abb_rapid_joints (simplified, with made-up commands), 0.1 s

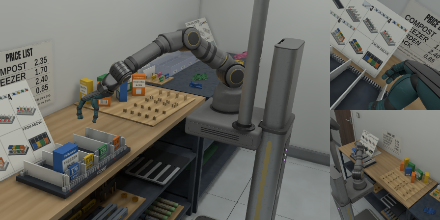R joints -45 49 22 67 -58 47 96, 440 490 173, -1 25 -97, 100 -3 -2, 51, tips 12 7 105, 18 71 106, 3 71 105. Torso joints 579. Base. Camera -394 1609 757, 39 -84 -36, -89 -44 6
MoveAbsJ [-44.5,49.4,21.8,67.0,-57.8,46.8,95.9], v10, fine, tool0;
g_MoveTo 51.1;
Set_thumb [12.5,7.3,104.7];
Set_index [17.8,71.3,105.8];
Set_middle [3.4,70.8,105.2];
Set_torso [579.1];
Set_base [0.0,0.0,0.0];

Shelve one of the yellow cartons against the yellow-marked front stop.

MoveAbsJ [-44.6,49.5,21.8,66.9,-57.8,46.9,95.9], v400, fine, tool0;
g_MoveTo 51.5;
Set_thumb [12.6,6.2,104.7];
Set_index [17.7,70.8,105.8];
Set_middle [3.4,70.2,105.2];
Set_base [15.3,-58.6,0.0];
